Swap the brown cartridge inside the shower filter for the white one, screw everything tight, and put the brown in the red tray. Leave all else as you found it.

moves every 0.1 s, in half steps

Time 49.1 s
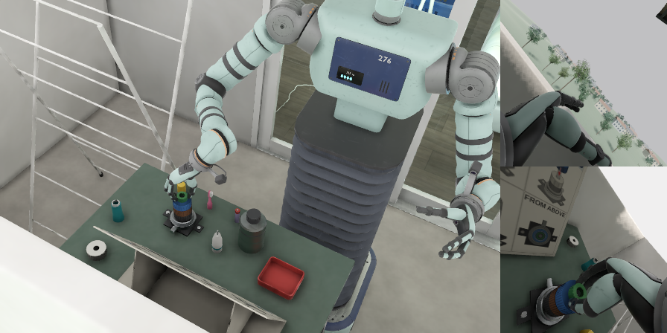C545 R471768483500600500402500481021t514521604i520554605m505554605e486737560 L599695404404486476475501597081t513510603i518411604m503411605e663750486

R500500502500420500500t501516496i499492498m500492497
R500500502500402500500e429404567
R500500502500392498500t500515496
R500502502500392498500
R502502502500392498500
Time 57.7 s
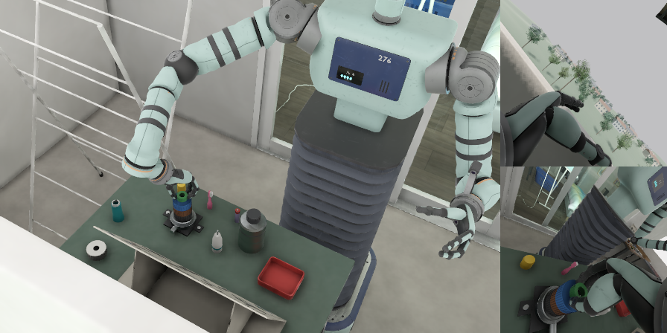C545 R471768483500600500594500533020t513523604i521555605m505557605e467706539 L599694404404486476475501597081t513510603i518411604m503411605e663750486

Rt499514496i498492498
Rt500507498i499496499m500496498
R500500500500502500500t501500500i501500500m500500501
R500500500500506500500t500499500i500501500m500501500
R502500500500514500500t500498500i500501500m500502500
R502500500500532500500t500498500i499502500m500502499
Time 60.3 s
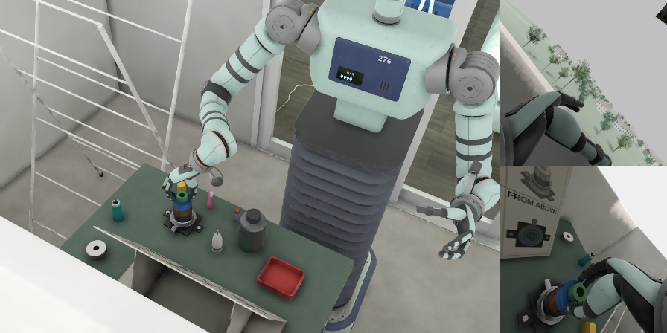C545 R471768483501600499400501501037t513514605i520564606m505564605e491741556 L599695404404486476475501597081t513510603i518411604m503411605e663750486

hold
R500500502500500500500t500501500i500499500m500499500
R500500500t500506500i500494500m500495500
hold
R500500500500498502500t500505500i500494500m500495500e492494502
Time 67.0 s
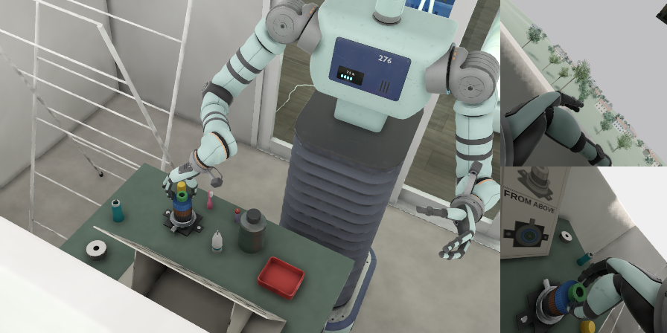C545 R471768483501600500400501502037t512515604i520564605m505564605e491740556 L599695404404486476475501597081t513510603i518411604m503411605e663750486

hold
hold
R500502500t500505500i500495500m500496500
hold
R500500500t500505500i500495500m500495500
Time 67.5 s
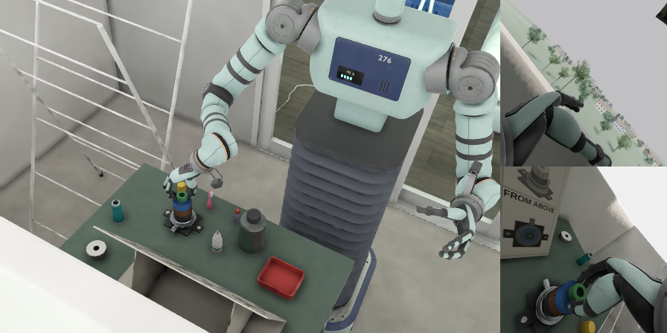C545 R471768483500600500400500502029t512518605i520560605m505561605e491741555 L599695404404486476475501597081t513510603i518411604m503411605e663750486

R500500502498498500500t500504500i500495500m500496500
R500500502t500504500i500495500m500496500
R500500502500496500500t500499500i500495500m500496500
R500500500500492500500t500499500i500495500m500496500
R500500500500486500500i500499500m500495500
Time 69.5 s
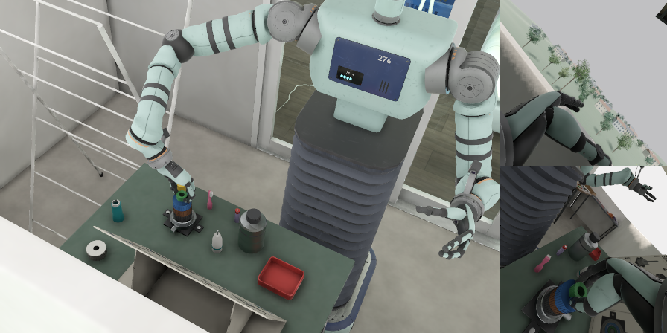C545 R471768483500600499591500458020t513523604i521555605m505556605e464703560 L599694404404486476475501597081t513510603i518411604m503411605e663750486

R500496500502392500500
R500496500502398500500
R500496498502410500500
R500498498502438502500
R502498500500472502500
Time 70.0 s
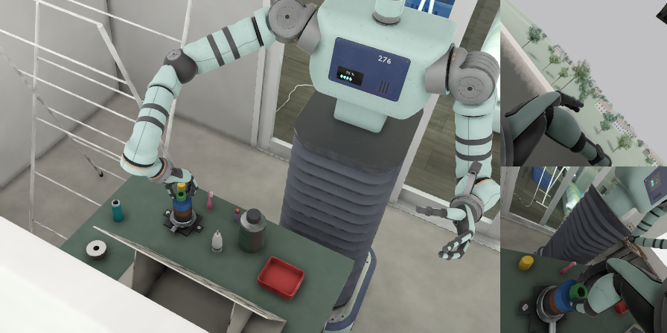C545 R470767482500600499594500533020t511522604i521554605m505556605e467705540 L599695404404486476475501597081t513510603i518411604m503411605e663750486

Rt502512497i498492498m500493498
Rt502510498i499494499m500495498
hold
hold
hold
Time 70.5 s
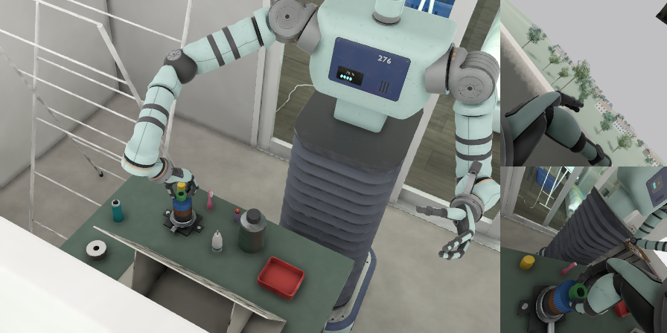C545 R470767483500600499594500534021t512521604i521554606m505555605e467705539 L599695404404486476475501597081t513510603i518411604m503411605e663750486

R502502502
hold
R502500502
hold
hold
R502478500500514500500
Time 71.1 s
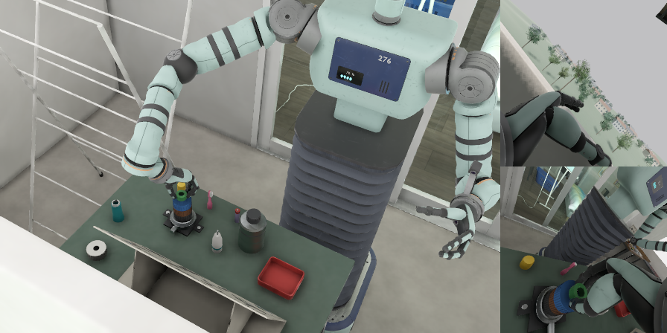C545 R471766483500600500595500532021t512521604i521554606m505555605e467705539 L599695404404486476475501597081t513510603i518411604m503411605e663750486

R504458496500526500500t501509498m500496499
R511464480500532500500
R516482463500534500500
R520492451500534498500t501507499i499495499m500497499
R525498445500534498500
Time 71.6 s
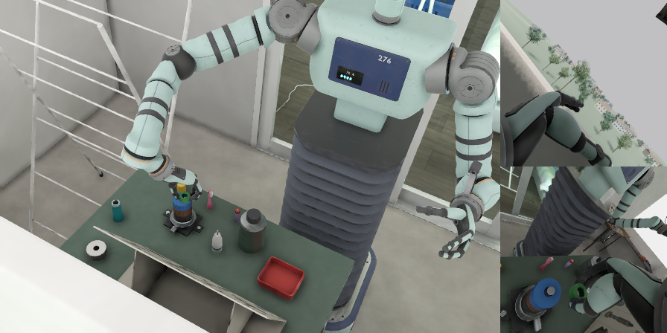C545 R474759473500600500600500501021t512521605i521554606m505555605e466702540 L599695404404486476475501597081t513510603i518411604m503411605e663750486

R525500443500534500500t502508498i498495498m500496499
R525500445498534502500t502510498
R522502447498534500500
R520506449498534500500t501510498
R518518459498536502500i499494499
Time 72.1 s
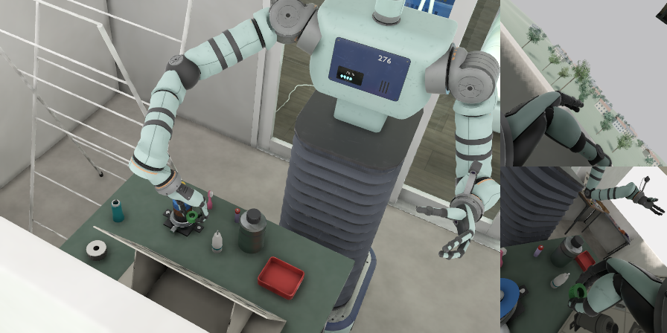C545 R480761458500600500595500469021t514521605i520554605m505555605e469705533 L599695404404486476475501597081t513510603i518411604m503411605e663750486

R513530473498536502500
R509544486498534500500e504518510
R502556496498534500500
R500562502498534500500
R502564504500534500500
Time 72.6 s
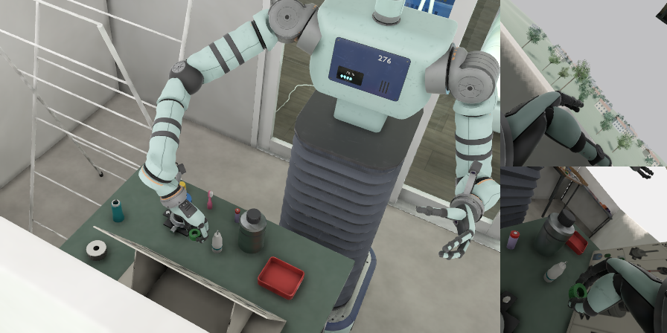C545 R481774455501600500579500439021t514521605i520554606m505555605e471711535 L599695404404486476475501597081t513510603i518411604m503411605e663750486

R502564502500534502500t500509498
R500564502498534502500
R500560504498528502500
R502556504500518502500
R502542504500510500500
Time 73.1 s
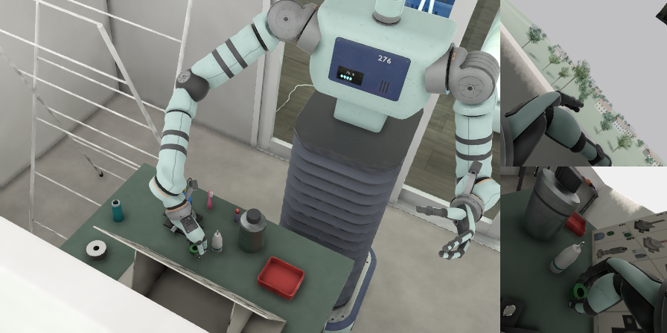C545 R482791455500600500562500422021t513521605i520554606m505555605e475719538 L599694404404486476475501597081t513510603i518411604m503411605e663750486

R502528502
R500514502
hold
hold
Rt500505499i500497499m500498499
Rt500499500i500499500m500499500
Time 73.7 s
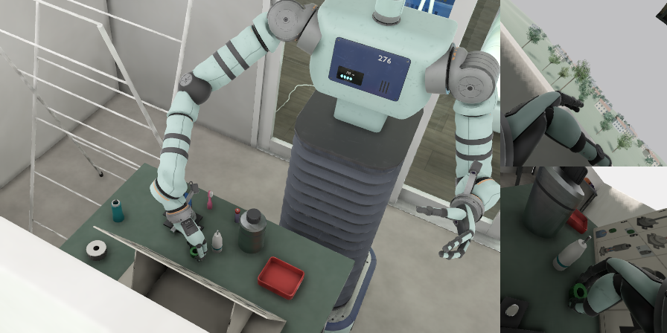C545 R481793455500600500561500421022t513521605i520554606m505555605e476721538 L599695404404486476475501597081t513510603i518411604m503411605e663750486

R500498500i500501500m500501500
R500492500t500499500i500502500m500502500
R500472502498504500500t500499500i500503500m500503500
R500452502498510500500t500497500i500503500m500503500
R500452502498520496500t500492500i500510500m500508500
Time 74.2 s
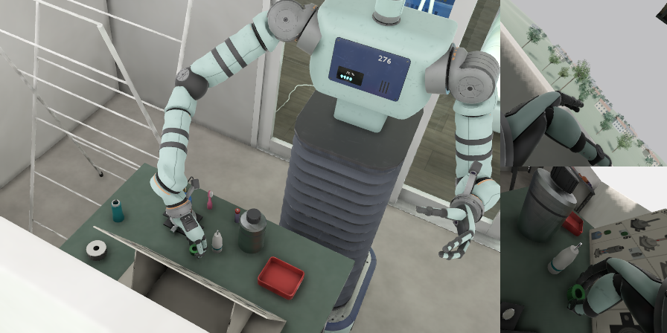C545 R481787455500600499558499419027t513518605i520557606m505558605e473718540 L599695404404486476475501597081t513510603i518411604m503411605e663750486

R500462502496530494500t500488500i500514500m500513500
R500468502496534494500t500484500i500517500m500517500e479474527
R500470502496536492500t500489500i500513500m500513500e481472523
R502470502494536492500
R502470502494534494500
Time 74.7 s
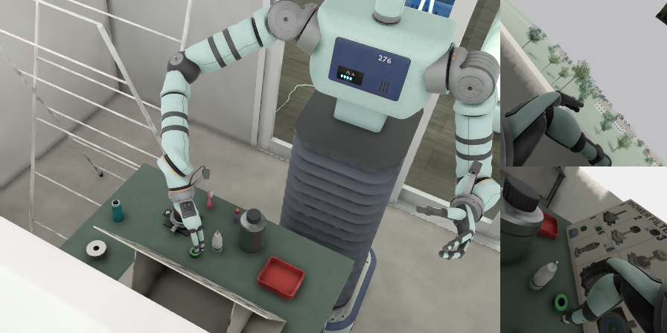C545 R481777455505600495529493405062t513502605i520577606m506577605e468711548 L599694404404486476475501597081t513510603i518411604m503411605e663750486

R502472502496534494500
R500470502496534492500i500500499
R502470502496536492500
R500472502496536494500
R500472502494534494500
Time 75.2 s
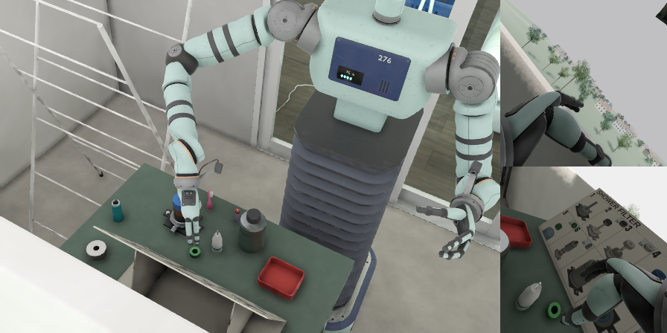C545 R481769455509599489496489401063t513501605i520577605m506577605e467710554 L599695404404486476475501597081t513510603i518411604m503411605e663750486

R502472502494536492500
R502472504496536494500
R500474506496534494500
R498478508496534494500
R497484512496536494500
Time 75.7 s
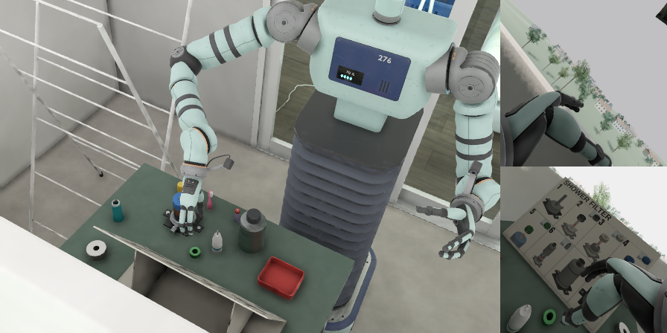C545 R481761456510598481462486408064t513501605i520577605m506577605e469715558 L599694404404486476475501597081t513510603i518411604m503411605e663750486

R495490520496536494500
R493494524496536494500
R491496526496534494500
R491498528494534494500
R491500530496536494500
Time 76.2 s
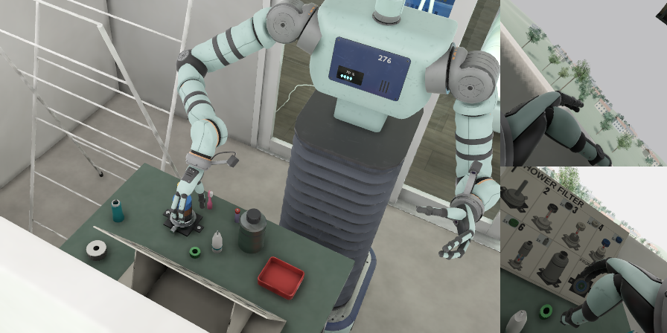C545 R479759462509596474433486427064t513501605i520577605m506577605e473722564 L599694404404486476475501597081t513510603i518411604m503411605e663750486

R491500530496536494500
R491500530496534494500e515520515
R491502530496534494500e515520513
R491502530496536494500e522526509
R493500528496536494500e524528507
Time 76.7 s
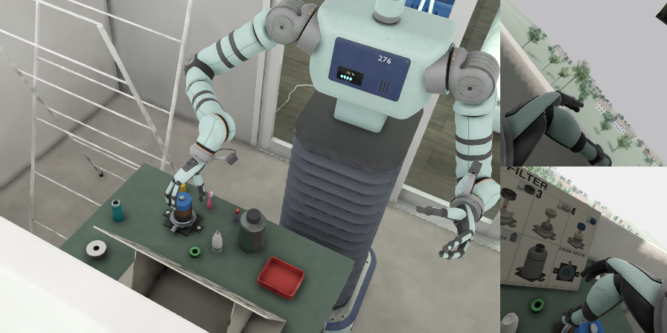C545 R475759470505594467411489455064t513501605i520577605m506577605e478728568 L599694404404486476475501597081t513510603i518411604m503411605e663750486

R493500528498534496500
R491500528498534496500
R491502530496536494500
R493502530496536494500
R493502528496534494500e532528497
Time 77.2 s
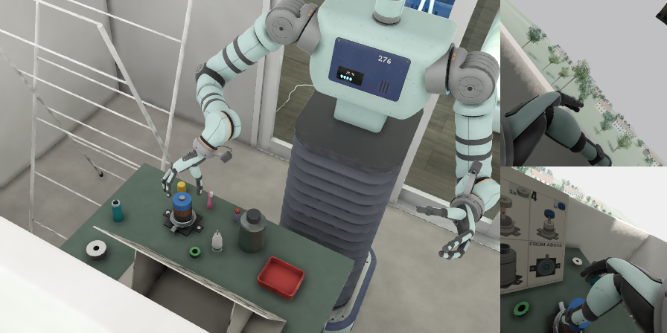C545 R473759478499593463401494488064t513501605i520577605m506577605e486736570 L599694404404486476475501597081t513510603i518411604m503411605e663750486

R493504524498534494500e532526493
R493512522498536494500e539530488
R495520516496534494500
R498536508498522496500
R500546504500510500500
